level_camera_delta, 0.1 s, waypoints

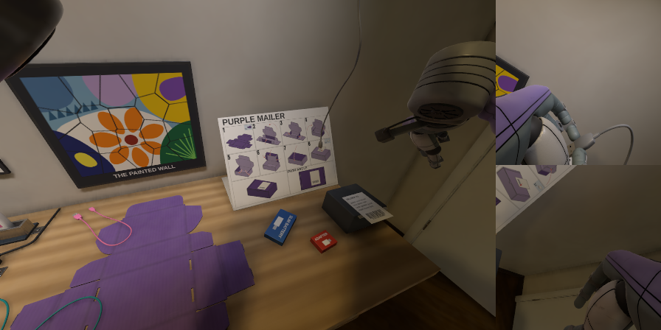R 386 189 327, 60 80 -8, 27 -11 96, 14, tips 15 27 124, 15 67 126, 6 44 74, -10 40 66. L 119 -91 358, 61 42 67, 74 0 -67, 4, tips 18 -33 106, 19 -60 108, 7 -45 63, -10 -43 56. Base. Head 0 33. Camera 441, 0 54 84, 100 0 0

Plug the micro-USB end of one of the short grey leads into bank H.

R499499500500499499499t500500500i501500500m500500500r500500500 L499500500500500500496t501492497i501509495m500500500r500501500 B483562519 E499500
